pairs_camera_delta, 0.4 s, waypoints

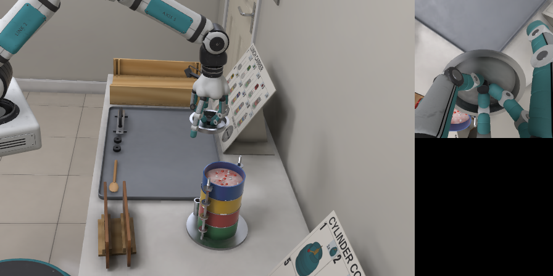R 6 -54 1476, -5 85 53, 98 14 -13, 13, tips 0 -14 144, 89 -29 145, 8 11 145, -9 13 145, -90 -29 145. Base. Camera 997, 9 -84 -53

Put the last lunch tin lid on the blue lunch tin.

position x=+22 y=+49 z=-86 rotation rx=-1.9 ry=+13.1 rz=+8.4 grip=-13 thumb thumb_x=+0 thumb_y=+8 thumb_z=-4 index index_x=+0 index_y=+0 index_z=+0 middle middle_x=-4 middle_y=-6 middle_z=-4 ring ring_x=+5 ring_y=-7 ring_z=-4 little little_x=+0 little_y=+0 little_z=+0 | base forward=+0 left=+0 turn_left=+0.0
